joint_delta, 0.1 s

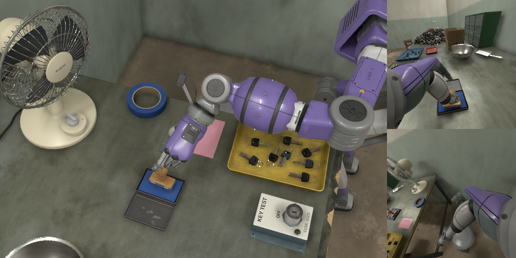R joints 110 45 -34 121 -94 89 -86, 478 -57 270, -16 75 -65, 96 -4 -28, 96, tips 15 -12 123, 21 106 124, 4 106 125, -13 107 122. L joints -35 94 72 93 41 -75 117, 538 625 119, 50 13 -86, 7 -99 -11, 27, tips 15 -17 124, 15 -75 126, 7 -44 67, -10 -42 59. Torso joints 252. Camera 282 1204 1123, 17 -56 -81, -95 -30 1

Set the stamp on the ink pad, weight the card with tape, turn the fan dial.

R501500499500500499500500 L481557513503527454560499t500500500i500499500m500500506r500501505
